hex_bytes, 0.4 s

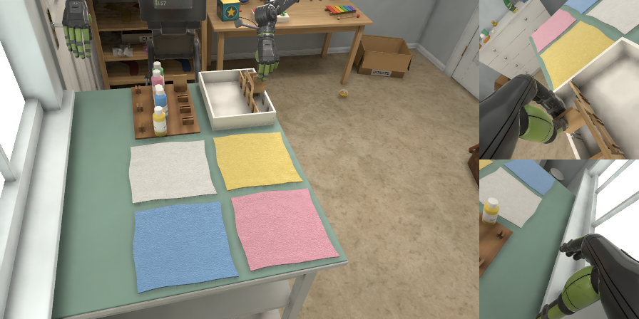R -454 620 1127, 0 100 0, 18 0 -98, 96, tips 15 -12 123, 21 106 124, 4 106 125, -13 107 122, -28 104 102. L 132 748 1207, -2 100 -4, -16 4 99, 0, tips 14 -39 124, 20 -54 125, 6 -53 125, -10 -43 56, -22 -42 51. Base. Camera 1682, 5 70 71, 100 -7 0

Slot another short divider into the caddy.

80080080080080080000080080080080080080080080080080080080080080080080A7FE842800800800FFF800800800800800800800800800800800800800800800800800800
